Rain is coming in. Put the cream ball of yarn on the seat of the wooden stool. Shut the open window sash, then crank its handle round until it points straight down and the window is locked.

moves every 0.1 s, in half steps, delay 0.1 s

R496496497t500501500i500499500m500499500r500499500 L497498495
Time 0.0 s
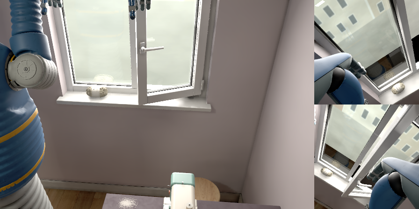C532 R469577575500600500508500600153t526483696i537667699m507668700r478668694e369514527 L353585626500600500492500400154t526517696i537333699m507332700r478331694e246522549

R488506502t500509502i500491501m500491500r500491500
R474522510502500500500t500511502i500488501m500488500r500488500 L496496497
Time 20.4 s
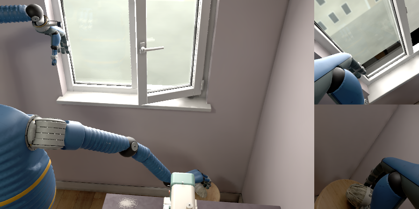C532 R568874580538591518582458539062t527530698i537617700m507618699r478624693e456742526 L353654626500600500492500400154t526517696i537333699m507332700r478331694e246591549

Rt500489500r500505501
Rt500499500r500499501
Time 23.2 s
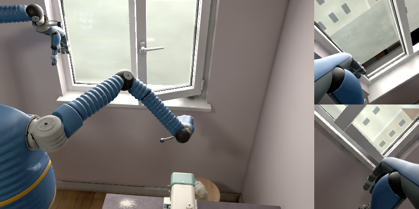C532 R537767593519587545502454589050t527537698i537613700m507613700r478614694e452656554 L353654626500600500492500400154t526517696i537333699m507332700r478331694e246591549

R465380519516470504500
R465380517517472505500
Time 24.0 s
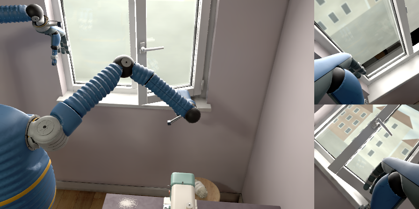C532 R524722602497575566476436573050t527537698i537613700m507613700r478614694e454632543 L353654626500600500492500400154t526517696i537333699m507332700r478331694e246591549

R465380517528484512500e543444407
R465380517530484513500e545454404
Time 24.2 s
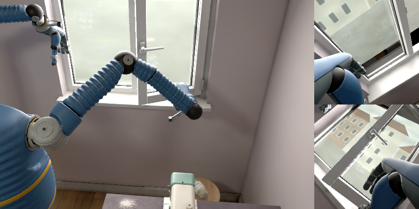C532 R520712604491569572474429566050t527537698i537613700m507613700r478614694e457624535 L353654626500600500492500400154t526517696i537333699m507332700r478331694e245591549

R465382517532486515500e542468413
R467382517534488517500e538482427
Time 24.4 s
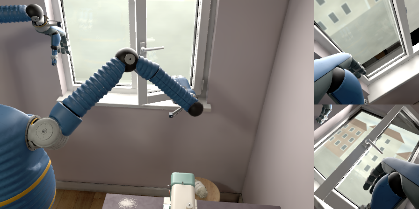C532 R517700606485562577474422558050t527537698i537613700m507613700r478614694e460618526 L353654626500600500492500400154t526517696i537333699m507332700r478331694e245591550

R465384517534488517500e540492425
R465384517536490518500e536498435
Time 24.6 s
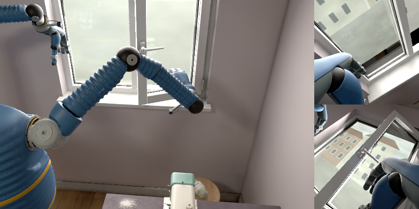C532 R514689608479553582476416548050t527537698i537613700m507613700r478614694e463614518 L353654626500600500492500400154t526517696i537333699m507332700r478331694e245591550

R465384517537490520500e532506450
R465384517539492522500
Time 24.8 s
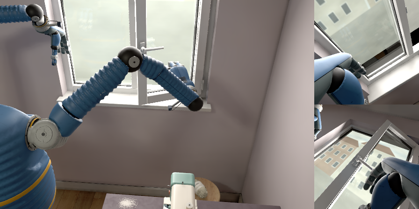C532 R510678610473542587480410538050t527537698i537613700m507613700r478614694e465612511 L353654626500600500492500400154t526517696i537333699m507332700r478331694e245591550

R465386519539492522500
R465394517537494522500
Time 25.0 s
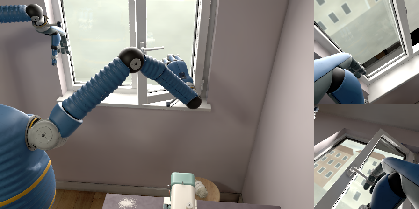C532 R507667612469530590485405526050t527537698i537613700m507613700r478614694e467611507 L353654626500600500492500400154t526517696i537333699m507332700r478331694e245591550

R467406517533494519500
R474424512526496516500
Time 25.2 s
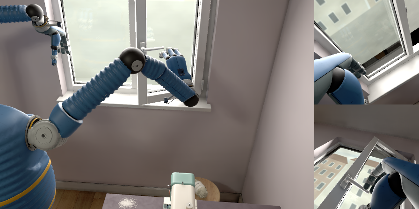C532 R504656615465517592492401515050t527537698i537613700m507613700r478614694e468611505 L353654626500600500492500400154t526517696i537333699m507332700r478331694e245591550

R481444507519498511500
R488466502511498506500
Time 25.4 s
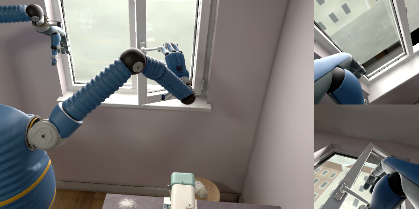C532 R501648616463506593497400506050t527537698i537613700m507613700r478614694e468611503 L353654626500600500492500400154t526517696i537333699m507332700r478331694e245591550

hold
R496492497
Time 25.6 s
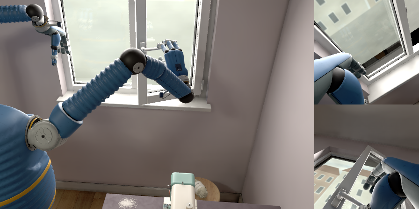C532 R500644617463502593500400502050t527537698i537613700m507613700r478614694e468611502 L353654626500600500492500400154t526517696i537333699m507332700r478331694e246591550

R496496497502500500500
hold
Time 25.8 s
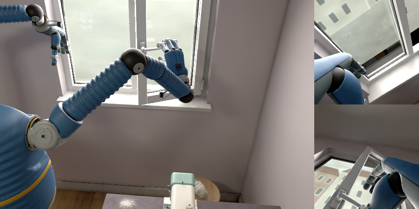C532 R500644617462501593500400501050t527537698i537613700m507613700r478614694e469611503 L353654626500600500492500400154t526517696i537333699m507332700r478331694e246591550

hold
hold
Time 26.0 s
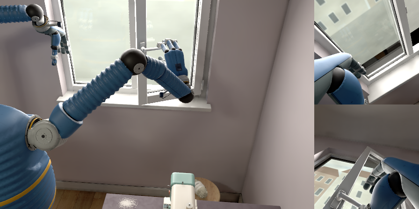C532 R500644617462501593500400501050t527537698i537613700m507613700r478614694e469611503 L353654626500600500492500400154t526517696i537333699m507332700r478331694e246591550

R496494497
R494494497
hold
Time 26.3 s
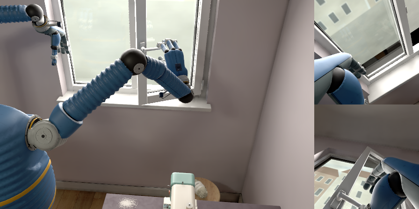C532 R500644617462500593500400501050t527537698i537613700m507613700r478614694e469611503 L353654626500600500492500400154t526517696i537333699m507332700r478331694e245591550

hold
hold
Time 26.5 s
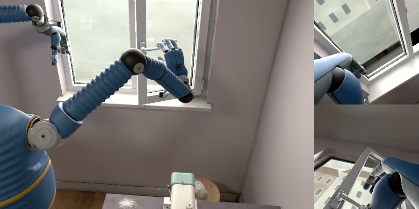C532 R500644617462500593500400501050t527537698i537613700m507613700r478614694e469611503 L353654626500600500492500400154t526517696i537333699m507332700r478331694e245591550

R490498511t500505500i500496500m500494500r500494500
R484498526
R475500543i500496500
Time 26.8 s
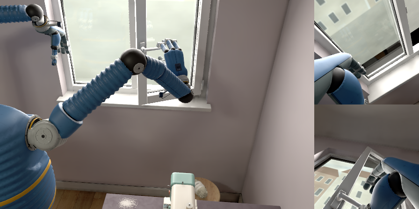C532 R500644618462500593500400501048t527538698i537612700m507612700r478613694e469611503 L353654626500600500492500400154t526517696i537333699m507332700r478331694e245591550

R474500549i500499500
R475500547t500509498i500495499m500497499
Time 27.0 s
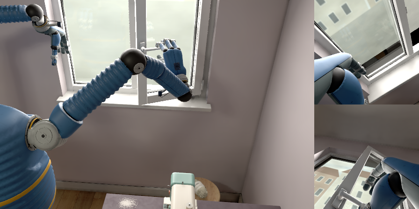C532 R498644622462500592500400500041t527541698i537609700m507607700r478608694e468612505 L353654626500600500492500400154t526517696i537333699m507332700r478331694e245591550

R480498537t500502500i500499500m500499500
R484496528t500507499i500496499m500498499
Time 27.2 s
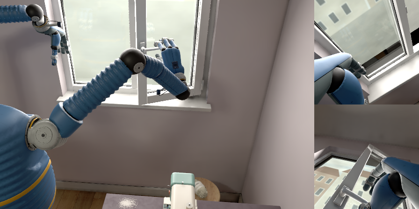C532 R496644627462500592500400500038t527543698i537608699m507607700r478608694e467613508 L353654626500600500492500400154t526517696i537333699m507332700r478331694e246591550

R487496520t500496501i500501501m500501500
R490496511t500497501
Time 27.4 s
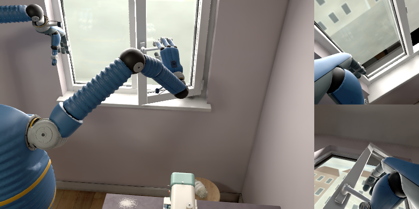C532 R494645630462500592500400500034t527546697i537606699m507606699r478608694e467614510 L353654626500600500492500400154t526517696i537333699m507332700r478331694e246591549

hold
hold
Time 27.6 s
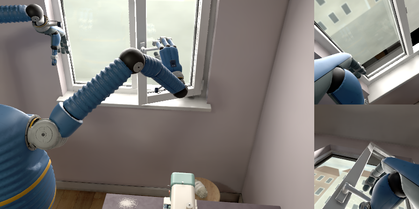C532 R494645632462500592500400500036t527544698i537607700m507606699r478608694e467614511 L353654626500600500492500400154t526517696i537333699m507332700r478331694e246591549

Rt500504500i500495500m500496500r500495500
R496494497t500506500i500494500
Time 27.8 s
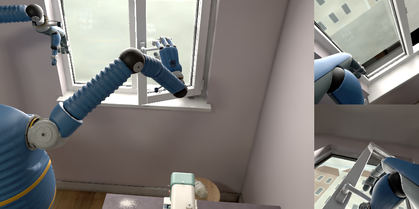C532 R493645632462500593500400500038t526543698i537607700m507606699r478608694e466614511 L353654626500600500492500400154t526517696i537333699m507332700r478331694e246591549

Ri500494500m500495500r500494500
Rt500505500i500494500m500495500r500494500
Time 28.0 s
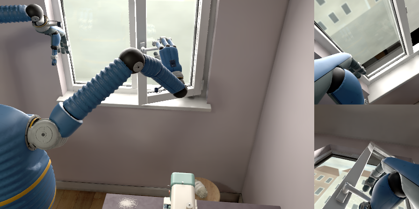C532 R493645632462501593500400501031t527546698i537603700m507603699r478604694e466614511 L353654626500600500492500400154t526517696i537333699m507332700r478331694e245591549

Rt500504500i500494500r500494500
Rt500505500i500494500m500495500r500494500
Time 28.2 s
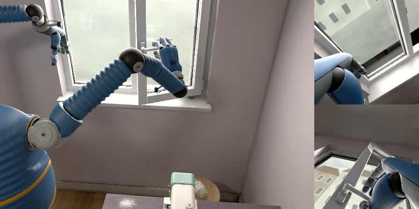C532 R493645632462501593500400501025t527549698i537600700m507601699r478601694e466614511 L353654626500600500492500400154t526517696i537333699m507332700r478331694e245591549

Rt500505500i500494500m500495500r500494500
Rt500505500i500494500m500495500r500494500
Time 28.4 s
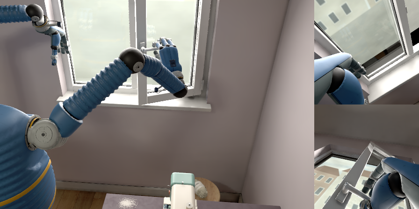C532 R493645632462501593500400501019t527552698i537596700m507598699r478597694e466614511 L353654626500600500492500400154t526517696i537333699m507332700r478331694e245591549

Rt500505500i500499499m500495500r500494500
Rt500502499i500496499m500500499r500499499
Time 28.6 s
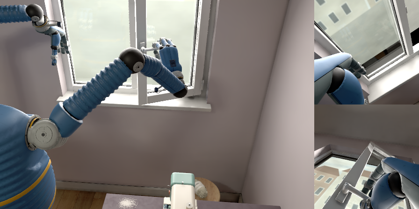C532 R493644632462500593500400500014t527554698i537594701m507595700r478593694e466614511 L353654626500600500492500400154t526517696i537333699m507332700r478331694e245591549

Rt501511496i500492497m500498498r500497499
Rt502521493i500486496m500496498r500496498
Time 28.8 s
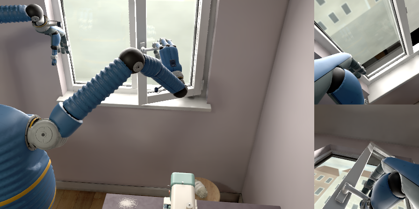C532 R494644632462500593500400500014t527554699i537594700m507594700r478592695e466614511 L353654626500600500492500400154t526517696i537333699m507332700r478331694e246591549

R494496499t502527491i499483494m500493498
R488496510500504500500
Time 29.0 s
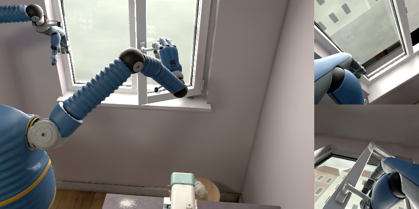C532 R493644632462500593500400500012t527555698i537593700m507594699r478592694e466614511 L353654626500600500492500400154t526517696i537333699m507332700r478331694e246591550

R480496525500510500500t502527491i499483494
R468496552498518500500
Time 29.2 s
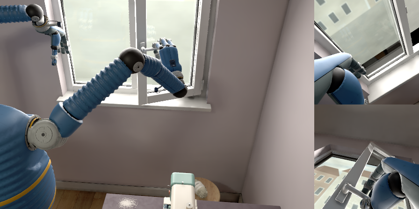C532 R493644632463500593500400500011t527556698i537592700m507593699r478592694e466613511 L353654626500600500492500400154t526517696i537333699m507332700r478331694e246591550

R459496573498524500500r501496498
R456496586498528500500
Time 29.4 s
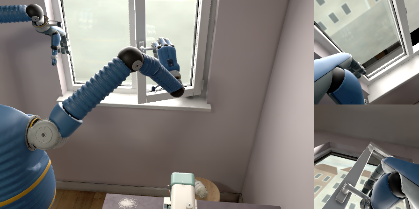C532 R491644636468500595500400500011t527556698i537592700m507593699r478592694e464612513 L353654625500600500492500400154t526517696i537333699m507332700r478331694e246591550

R460498591500530500500
R464498588500530500500
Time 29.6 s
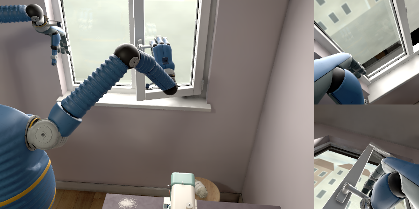C532 R488644645477500597500400500011t527556698i537592700m507593699r478592693e460610516 L352654626500600500492500400154t526517696i537333699m507332700r478331694e246591550

R471496583498528500500
R477496571498524500500
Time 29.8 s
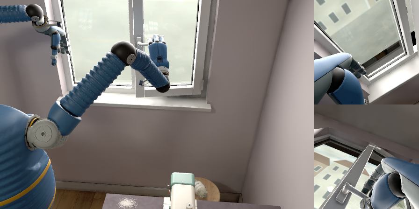C532 R485644654487500599500400500011t527556698i537592700m507593699r478592693e457609520 L352654626500600500493500400154t526517696i537333699m507332700r478331694e246591550

R483496558498518500500
R490496541500514500500
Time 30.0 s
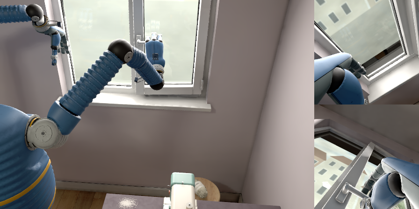C532 R483644662495500600500400500011t527556698i537592700m507593699r478592693e453609524 L353654626500600500492500400154t526517696i537333699m507332700r478331694e246591549

R492496527500510500500
R494496513
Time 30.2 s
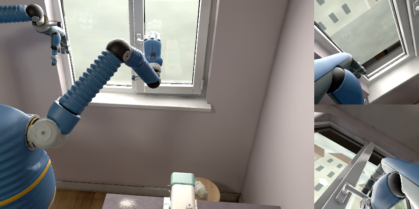C532 R483644667500500600500400500011t527556698i537592700m507593699r478592693e451609527 L353654626500600500492500400154t526517696i537333699m507332700r478331694e246591549

hold
hold
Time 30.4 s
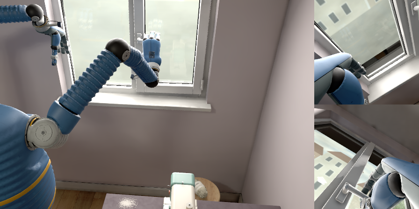C532 R482644669503500600500400500011t527556698i537592700m507593699r478592693e450609528 L353654626500600500492500400154t526517696i537333699m507332700r478331694e246591549

hold
R498496498
R497496504500502500500
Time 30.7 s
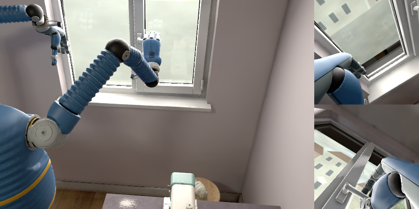C532 R482644669503500600500400500011t527556698i537592700m507593699r478592693e450609528 L353654626500600500492500400154t526517696i537333699m507332700r478331694e246591549

R497496508500504500500
R496496512m501494497r500497499
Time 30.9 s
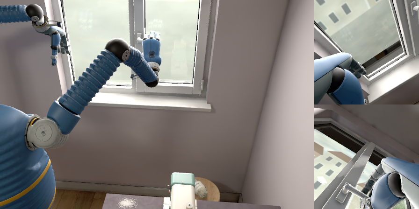C532 R482644669503500600499400500011t527556698i537592700m507593699r478592693e450609528 L353654626500600500492500400154t526517696i537333699m507332700r478331694e246591549

R496496512500504500500
R496496512500504500500
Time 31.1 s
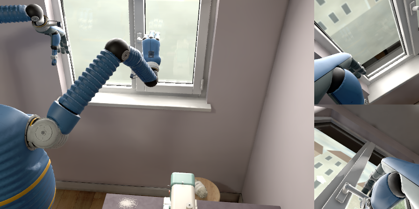C532 R482644671504500600499400500011t527556698i537592700m507593699r478592693e449610529 L353654626500600500492500400154t526517696i537333699m507332700r478331694e246591549

R496496497500500500500
R499496496500500500500
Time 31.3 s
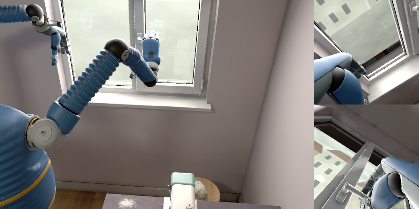C532 R482644671506500600499400500011t527556698i537592700m507593699r478592693e449610530 L353654625500600500492500400154t526517696i537333699m507332700r478331694e246591549

hold
hold
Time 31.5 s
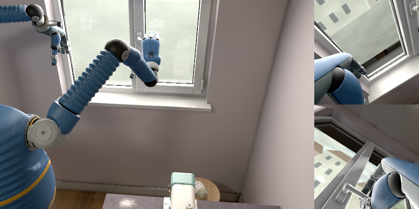C532 R482645671505500600499400500011t527556698i537592700m507593699r478592693e449610530 L353654626500600500492500400154t526517696i537333699m507332700r478331694e246591549

hold
R496496497
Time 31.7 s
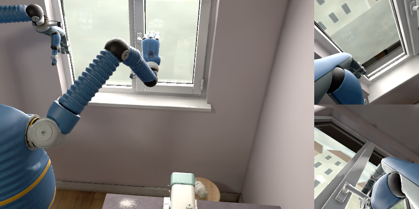C532 R482645670505500600499400500011t527556698i537592700m507593699r478592693e449609529 L352654626500600500493500400154t526517696i537333699m507332700r478331694e246591550

R496498499
R491506503498502502500
R489518506495500503500
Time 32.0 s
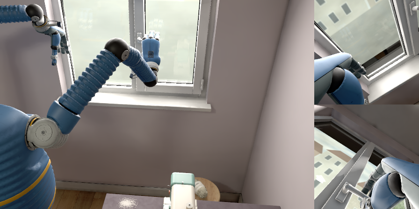C532 R482645670506500600499400500011t527556698i537592700m507593699r478592693e449609529 L353654626500600500492500400154t526517696i537333699m507332700r478331694e246591549

R487532508495498509500
R486544510493498517500
